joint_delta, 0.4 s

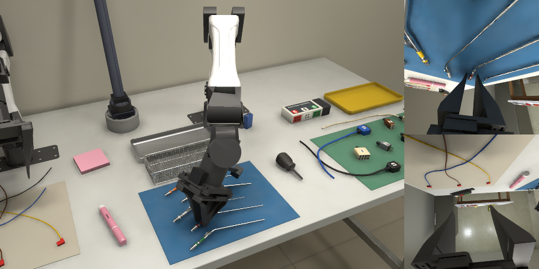R joints 0 -57 152 30 88 -9, 284 -303 111, 82 2 -57, -10 99 -11, 75. L joints 25 32 91 29 67 -37, 475 57 14, 22 -53 -81, 93 38 1, 20. Camera 991 -174 615, -76 34 -56, 41 91 0

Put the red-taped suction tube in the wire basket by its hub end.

L500497503499494502480
